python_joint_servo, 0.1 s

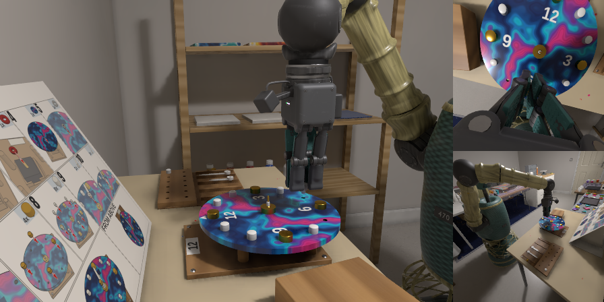R joints 147 3 50 90 -28 -73 59, 654 144 110, -1 -1 -100, -9 -100 1, 6. Torso joints 247. Camera 889 598 284, -23 -94 -25, -97 24 -2
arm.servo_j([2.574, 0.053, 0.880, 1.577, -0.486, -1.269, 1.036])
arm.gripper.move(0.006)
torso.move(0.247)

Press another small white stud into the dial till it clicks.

arm.servo_j([2.568, 0.011, 0.900, 1.571, -0.472, -1.245, 1.068])
arm.gripper.move(0.004)
